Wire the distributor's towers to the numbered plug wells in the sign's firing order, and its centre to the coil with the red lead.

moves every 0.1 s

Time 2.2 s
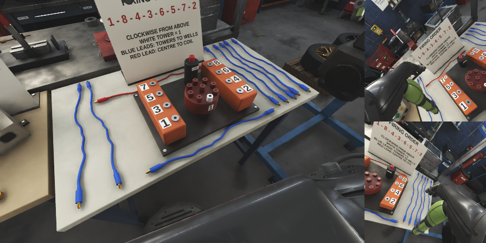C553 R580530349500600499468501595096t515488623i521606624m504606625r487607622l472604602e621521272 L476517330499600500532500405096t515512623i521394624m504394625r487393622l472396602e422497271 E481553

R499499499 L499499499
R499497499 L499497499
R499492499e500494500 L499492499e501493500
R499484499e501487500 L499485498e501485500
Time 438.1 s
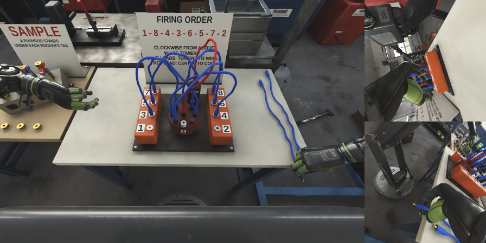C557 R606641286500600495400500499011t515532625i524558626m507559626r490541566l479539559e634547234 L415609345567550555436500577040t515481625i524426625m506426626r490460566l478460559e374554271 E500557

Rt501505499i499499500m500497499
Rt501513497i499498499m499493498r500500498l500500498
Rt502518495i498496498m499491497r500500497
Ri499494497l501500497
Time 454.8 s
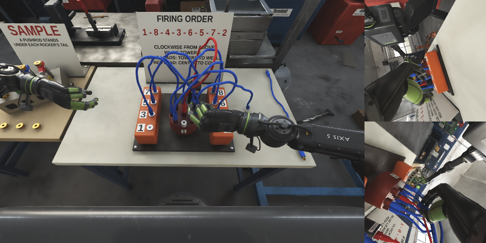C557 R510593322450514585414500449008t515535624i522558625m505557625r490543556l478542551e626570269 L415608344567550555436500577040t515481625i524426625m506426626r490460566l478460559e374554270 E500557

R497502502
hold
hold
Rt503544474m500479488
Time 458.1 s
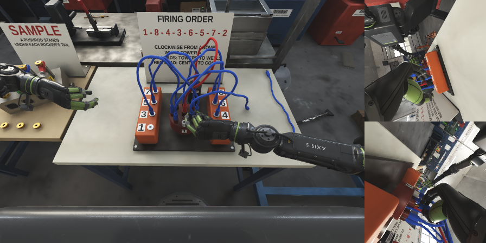C557 R509608323450518585414499449007t507536623i521557625m505560626r490543556l478542551e623581267 L415608345567550555436500577040t515481625i524426625m506426626r490460566l478460559e375554271 E500557

hold
R505506502t512541476i499477488m499473484
Rt512540477i497478489
hold
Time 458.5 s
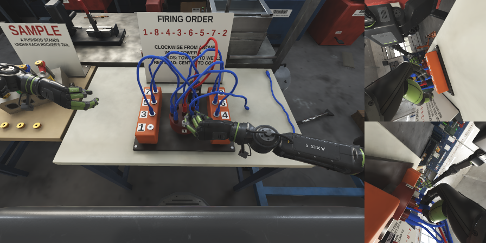C557 R509608323449518584414499449007t508537622i522557625m506561626r490543556l478542551e623582267 L415608345567550555436500577040t515481625i524426625m506426626r490460566l478460559e375554271 E500557

Rt513542475m498474485
hold
hold
hold
R506505502
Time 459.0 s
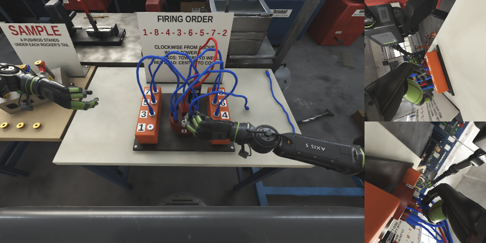C557 R509608323449518584414499449007t508537622i522557625m506561626r490543556l478542551e623582267 L415608345567550555436500577040t515481625i524426625m506426626r490460566l478460559e375554271 E500557

R506503502
R505501502
R504494502
R504486501
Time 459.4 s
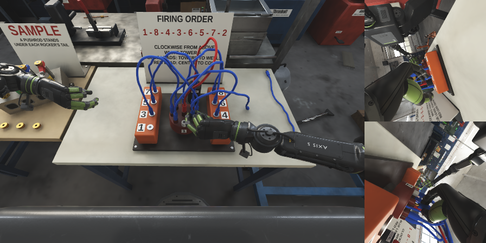C557 R509606323450519585414499450007t510536623i522557625m506560626r490543556l478542551e623579268 L415608345567550555436500577040t515481625i524426625m506426626r490460566l478460559e374554271 E500557

R502478500500501500500
R501476498
R500478498
R500481499t509542475
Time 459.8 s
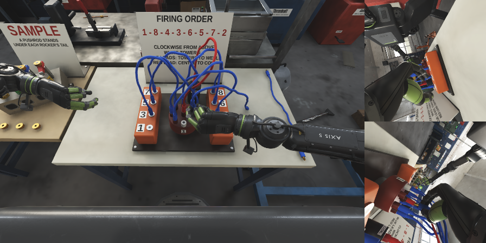C557 R510599323451519585413499450007t510536623i522558625m507560626r490543556l478542551e624570271 L415608344567550555436500577040t515481625i524426625m506426626r490460566l478460559e374554270 E500557

R501486499
R501491499
hold
hold
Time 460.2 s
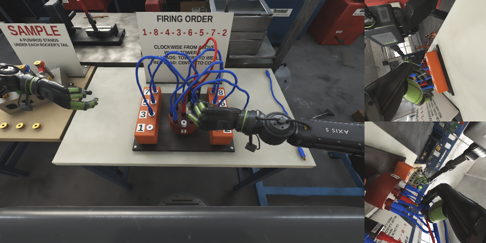C557 R510594323451519585413499450007t510536623i522557625m507560626r490543556l478542551e625566272 L415608344567550555436500577040t515481625i524426625m506426626r490460566l478460559e374554270 E500557

hold
hold
Rt508542475
hold
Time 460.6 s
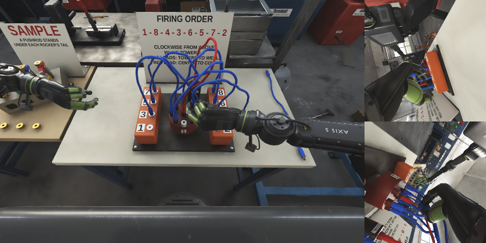C557 R510594323451519585413499450007t509536623i522557625m507560626r490543556l478542551e625566273 L415608344567550555436500577040t515481625i524426625m506426626r490460566l478460559e374554270 E500557

hold
hold
hold
hold
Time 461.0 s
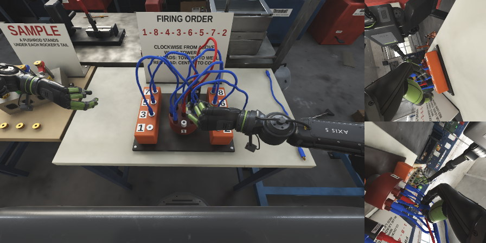C557 R510594323451519585413499450007t508537623i522557625m507560626r490543556l478542551e625566272 L415608344567550555436500577040t515481625i524426625m506426626r490460566l478460559e374554270 E500557

hold
hold
hold
R501500499500500501500
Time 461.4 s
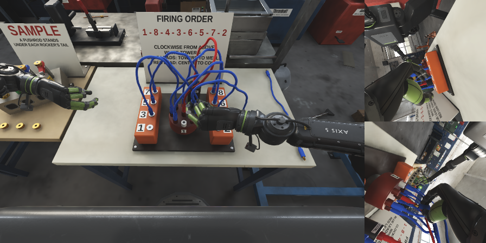C557 R510594323451519585413499450007t508537622i522557625m507560626r490543556l478542551e625566273 L415608344567550555436500577040t515481625i524426625m506426626r490460566l478460559e374554270 E500557

R500506498499499504500
R499513497497499506500
R499517497496500507500
R500519498497500507500
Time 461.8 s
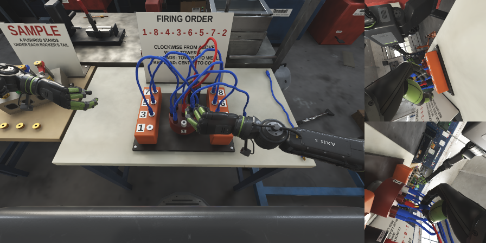C557 R509600322449519584414489450006t507537622i522556625m507561626r490543556l478542551e624578267 L415608344567550555436500577040t515481625i524426625m506426626r490460566l478460559e374554270 E500557

R501519498498500505500
R501512498499501503500t510541476i498480490
hold
hold
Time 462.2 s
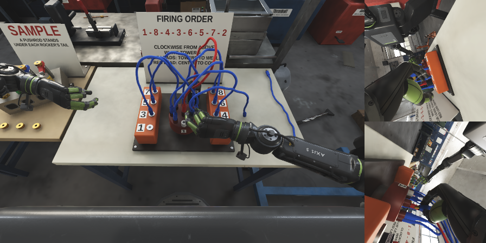C557 R509604322448518584414485451005t504537622i521555624m507561627r490543556l478542551e621589260 L415608344567550555436500577040t515481625i524426625m506426626r490460566l478460559e374554270 E500557

hold
hold
Ri499483491m497472484
R500500499499500502500
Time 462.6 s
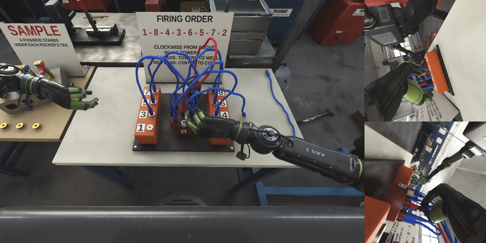C557 R509604322448518584414484451004t502538621i520553623m507561627r490543556l478542551e621589260 L415608344567550555436500577040t515481625i524426625m506426626r490460566l478460559e374554270 E500557

R500500499496499507500t516540477m497472483e490525482
R501501499495500512500e484536471
R502502498495501512500
R501500499496500510500t518540477
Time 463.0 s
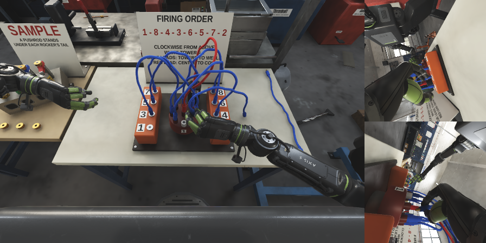C557 R508604322446515582418467452004t501538621i520553623m507561627r490543556l478542551e616600251 L415608344567550555436500577040t515481625i524426625m506426626r490460566l478460559e374554270 E500557

R501500500497500507500
R501500499498500505500
hold
R501499499t519541476m498471482
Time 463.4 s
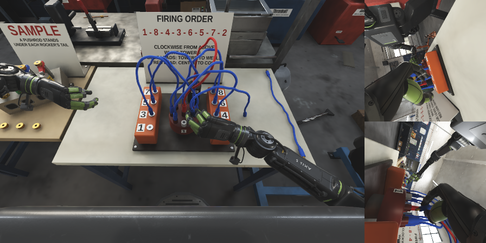C557 R508605322445514582421461453004t502538621i520553623m507561627r490543556l478542551e613605247 L415608344567550555436500577040t515481625i524426625m506426626r490460566l478460559e374554270 E500557

hold
hold
hold
Rm499472483
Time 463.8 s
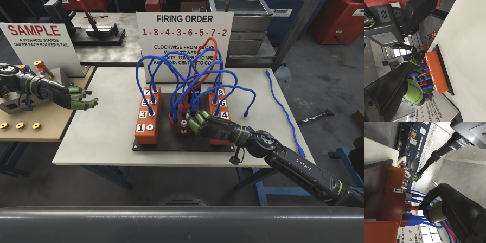C557 R508604322445514582421462453006t506537622i520556624m505561626r490543556l478542551e613605247 L415608344567550555436500577040t515481625i524426625m506426626r490460566l478460559e374554270 E500557

R501499499500500502500
R500499499499500506500
R499500499497500510500
R500500499497500511500
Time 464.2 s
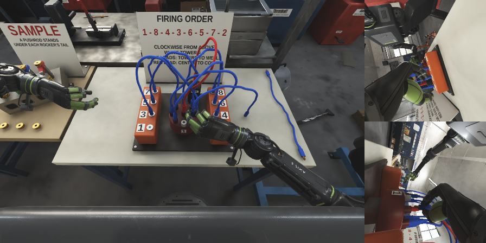C557 R508604322443511582425452454006t506537622i520556624m506561626r490543556l478542551e609609244 L415608344567550555436500577040t515481625i524426625m506426626r490460566l478460559e374554270 E500557

R501500499498500510500
R501500499499501507500
R501499500499501504500
hold
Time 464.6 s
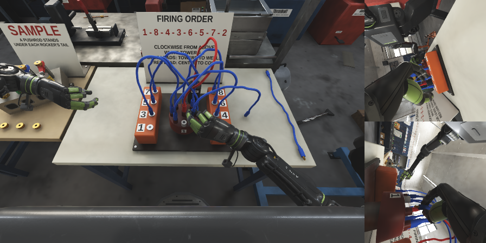C557 R508604323443508582429444456006t506537622i520556624m506561626r490543556l478542551e603614239 L415608344567550555436500577040t515481625i524426625m506426626r490460566l478460559e374554270 E500557

R501499499
hold
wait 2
R501499499503499493500
R502499499505499486500
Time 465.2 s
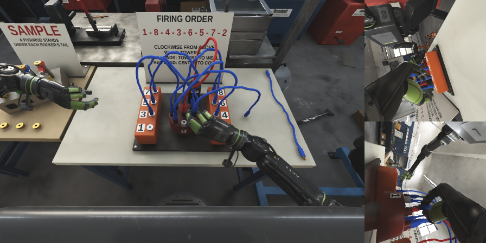C557 R508604322443509582427448455006t506537622i520556624m506561626r490543556l478542551e605612241 L415608345567550555436500577040t515481625i524426625m506426626r490460566l478460559e374554270 E500557

R502499499506500484500
R502500499505500487500
R502499499503500491500
R502500498502500494500
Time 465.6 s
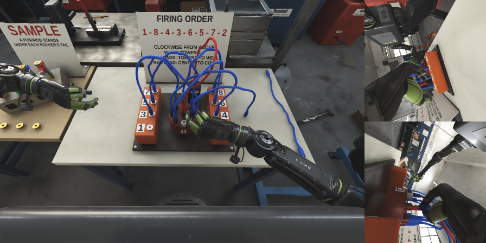C557 R508605322445514582419466452006t507537622i520556624m506560626r490543556l478542551e613603248 L415608344567550555436500577040t515481625i524426625m506426626r490460566l478460559e374554270 E500557

R502503498
R501506499
R501506499
R501506499
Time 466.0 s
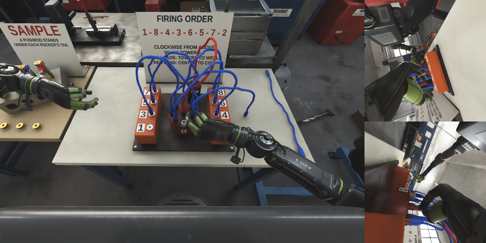C557 R509607322445514583418469451006t506537622i520556624m506560626r490543556l478542551e614603248 L415608344567550555436500577040t515481625i524426625m506426626r490460566l478460559e374554270 E500557

R503507500
R505509501
R504508501
hold
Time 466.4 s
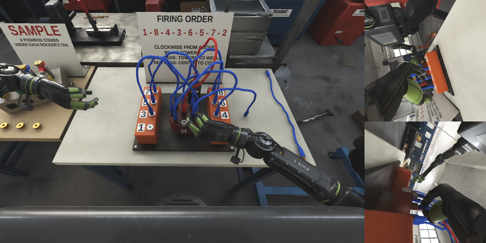C557 R509609323445513582419469451006t506537622i520556624m506561626r490543556l478542551e612605247 L415608345567550555436500577040t515481625i524426625m506426626r490460566l478460559e374554271 E500557

hold
hold
hold
R504507501
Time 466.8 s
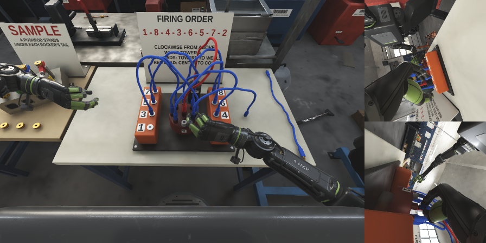C557 R509609323445513582419469451006t506537622i520556624m506561626r490543556l478542551e612605247 L415608345567550555436500577040t515481625i524426625m506426626r490460566l478460559e374554271 E500557

R506510503
R506513504
R507515504i499478489m498473484
R507518505
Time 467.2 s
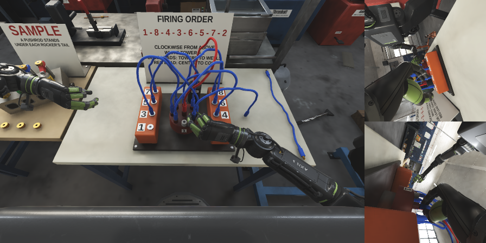C557 R510610324444512582419468450006t506539622i521558625m506562627r490543556l478542551e612606246 L415608345567550555436500577040t515481625i524426625m506426626r490460566l478460559e374554271 E500557

R508519506
R509517506
R509517506
R508516506497502496500
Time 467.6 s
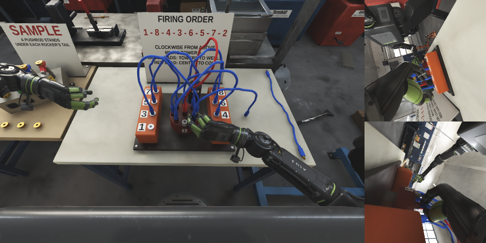C557 R511611325444511582420468449005t506541621i525559625m507564627r490543556l478542551e611608246 L416608345567550555436500577040t515481625i524426625m506426626r490460566l478460559e375554272 E500557

R507516505
R506516504
R505515503499502498500
R504511502
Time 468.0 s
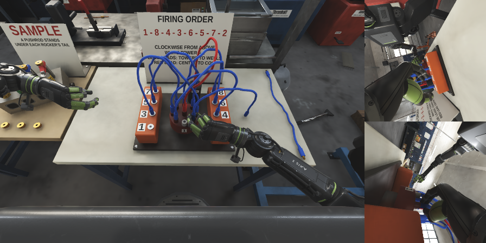C557 R510611324444512582420468450005t506541621i525559625m507564627r490543556l478542551e611607246 L416608345567550555436500577040t515481625i524426625m506426626r490460566l478460559e375554271 E500557

R503506501
R501501499
R500497497
R499497497
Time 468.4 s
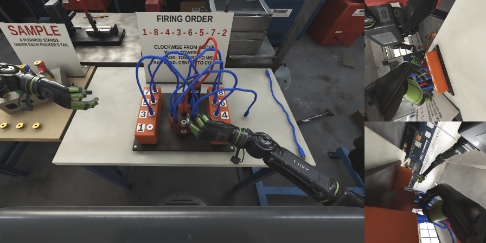C557 R510610323445514583419468451006t508540622i525558625m508563627r490543556l478542551e612605246 L415608345567550555436500577040t515481625i524426625m506426626r490460566l478460559e374554270 E500557

hold
Ri494478490m497472485
hold
Rt509532484i495484493m498479489
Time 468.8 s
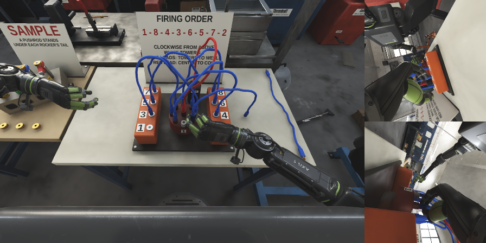C557 R509610323446514583418469452006t508538622i524557625m506562627r490543556l478542551e612605246 L415608344567550555436500577040t515481625i524426625m506426626r490460566l478460559e374554270 E500557

Rt503512496i499495498m500492497
Rt501499500i501501500m500501500
Rt500498500i502503500m498504500
R502497497t500496500i501505500m499506500
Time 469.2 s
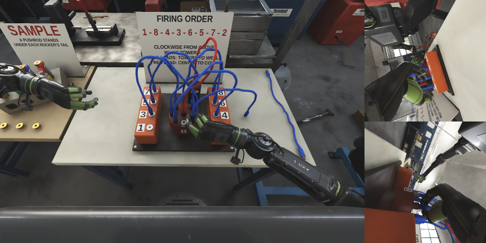C557 R509610323446514583418469451010t508536623i525558625m508563627r490543556l478542551e612605246 L415608344567550555436500577040t515481625i524426625m506426626r490460566l478460559e374554270 E500557

R503496496t504483500i500517499m500515498r500498503l500500503
R504496494t506477500i499517500m498514498r500497504l500499503
R508496489501497500500t506484501m498509499r500498507l501498506
R513495484503494499500t503494501l500499504 L501499499
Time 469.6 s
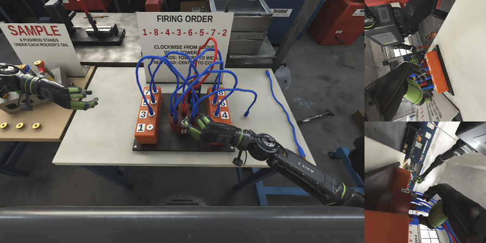C557 R511608320444514582419469450046t513516623i524576625m507578625r490540560l478540554e614603244 L415608344567550555436500577040t515481625i524426625m506426626r490460566l478460559e374554270 E500557

R520494477505491498500r500499503l500500503
R528493474506489496500r500500502l500500502e517480479
R535494481507488494500r500500502e518475484
R538497492509489493500t501500500r500500502e517474494
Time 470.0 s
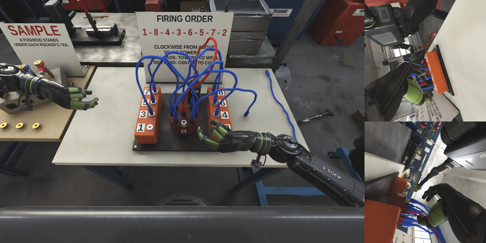C557 R522606311433511573426479436046t514516624i524577625m506578626r490540564l478540558e622594237 L415608344567550555436500577040t515481625i524426625m506426626r490460566l478460559e374554270 E500557

R540501504509490492500r500500502l500500501
R541503513509491491500
R540505520508492490500
R539508524508493490500l501499501
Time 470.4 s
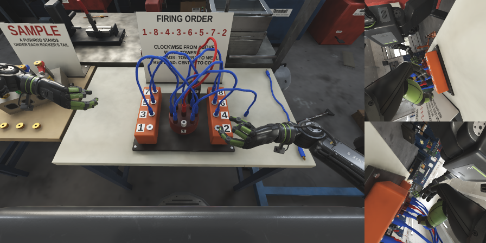C557 R538608315424511565435497424046t515516624i524577625m506578626r490540566l478540559e626586240 L415608345567550555436500577040t515481625i524426625m506426626r490460566l478460559e374554270 E500557

R538509526508493490500
R537511525507493490500
R537513526507493490500
R536514526507493491500
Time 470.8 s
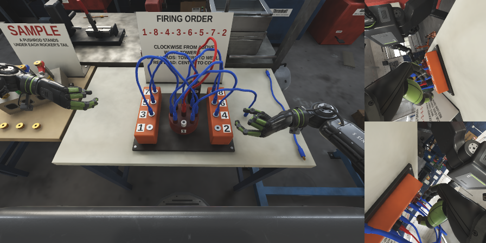C557 R555613326420516557445516418046t515516624i524577625m506578626r490540566l479539560e625587249 L415608344567550555436500577040t515481625i524426625m506426626r490460566l478460559e374554270 E500557

R534515525507492492500
R534517523508491491500
R532520521508491492500
R530521518508491493500
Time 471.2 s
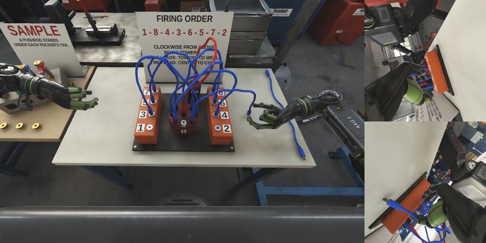C557 R569621337414519548459531414046t515516624i524577625m506578626r490540566l479539560e620590262 L415608344567550555436500577040t515481625i524426625m506426626r490460566l478460559e374554270 E500557

R525520513507490493500
R518518509507490494500
R510516506506492496500
R503513504504494497500
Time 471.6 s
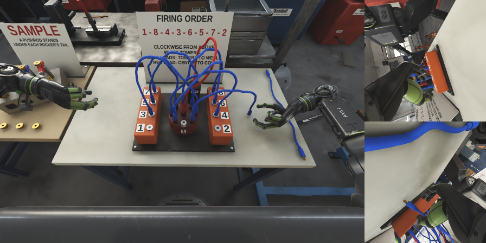C557 R578630341410522537475543413046t515516624i524577625m506578626r490540566l479539560e614590273 L415608344567550555436500577040t515481625i524426625m506426626r490460566l478460559e374554270 E500557

R500506502502497498500
R499501500
hold
hold
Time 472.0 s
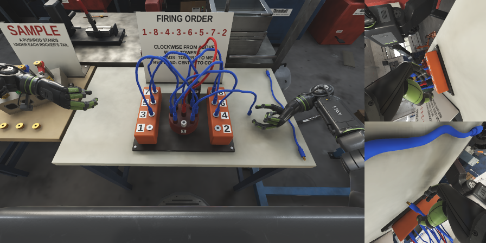C557 R577632342409522535478544413046t515516624i524577625m506578626r490540566l479539560e612590275 L415608344567550555436500577040t515481625i524426625m506426626r490460566l478460559e374554270 E500557

hold
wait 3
R499499499
hold
hold
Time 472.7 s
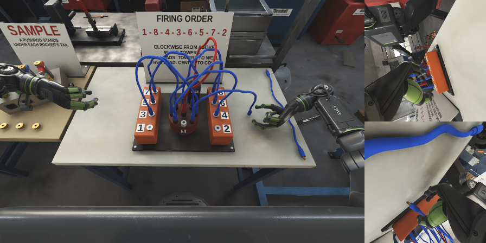C557 R577632342409523535478544413046t515516624i524577625m506578626r490540566l479539560e612590275 L415608344567550555436500577040t515481625i524426625m506426626r490460566l478460559e374554270 E500557

hold
R497502503499501499500t500505500i499496500m500495499
R493505508497502498500
R492505509497502497500i500496500m500495500
R494505507497502497500t500503500i500496500m500496500
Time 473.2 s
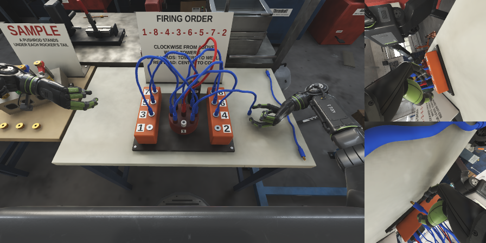C557 R575634345410526536477542412038t515520624i523573625m506573625r490540566l479539560e610591278 L415608344567550555436500577040t515481625i524426625m506426626r490460566l478460559e374554270 E500557

R496503505497502497500t500503500i500496500m500496500
R498501502497502497500t500503500i500496500m500495500
Rt500503500i500496500m500496500
R500499499500501499500t500504500i500496500m500496500
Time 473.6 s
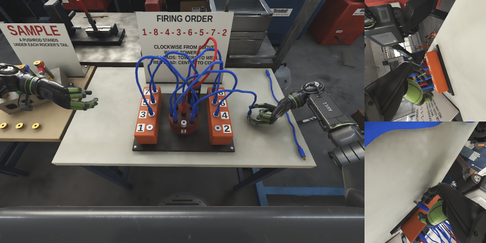C557 R574635346412531537476540411030t515524624i524569625m506568625r490540566l479539560e609590279 L415608344567550555436500577040t515481625i524426625m506426626r490460566l478460559e374554270 E500557

Ri500496500m500495500
Rt500504500i500496500
Rt500504500i500496500m500496500
Ri500496500m500495500
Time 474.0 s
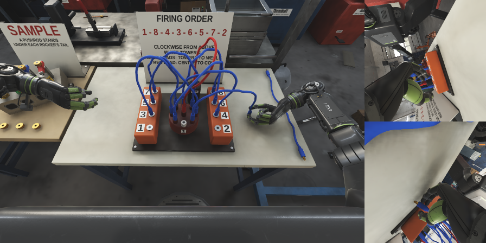C557 R574635346413531538476540412020t515528624i524564625m506563625r490540566l479539560e610590279 L415608344567550555436500577040t515481625i524426625m506426626r490460566l478460559e374554270 E500557

Rt500504500i500496500
Rt500504500i500496500m500495500
Rt499504500i500496500m500495500
Rt499502500i500496500m500495500
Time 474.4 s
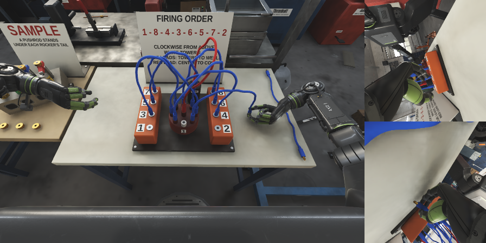C557 R574635346413531538476540412013t515531624i524560625m506558625r490540566l479539560e610590279 L415608344567550555436500577040t515481625i524426625m506426626r490460566l478460559e374554270 E500557

Rt500503499i500499499m500499499
Rt501509497i499498499m500498498r500500498l500500498
Rt502515495i499496498m500496497r500500497l500500497
Ri499494498m499494497l501500497
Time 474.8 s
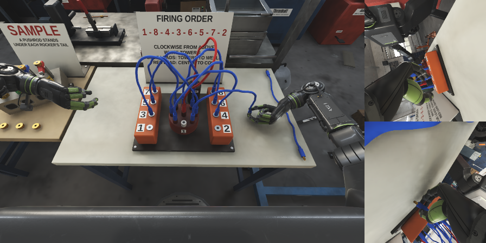C557 R574635346413531538476540412011t516533624i524559625m507558625r490540565l479539558e610590279 L415608344567550555436500577040t515481625i524426625m506426626r490460566l478460559e374554270 E500557

Rt501513496i499493498m499493497r500500497l501500497
Rr500500497
Rl500500498
Rr500500497l500500498
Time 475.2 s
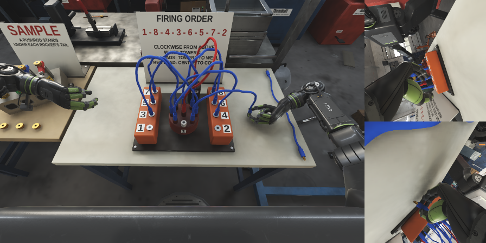C557 R574635346413531538476540412010t515533624i524559625m506558625r490540561l479539555e610590279 L415608344567550555436500577040t515481625i524426625m506426626r490460566l478460559e374554270 E500557

hold
Rr500500497l500501498
hold
Rt501514496m500493497r500501498l500501498
R497490497499501501500t503527489i497486494m499486493l500501499
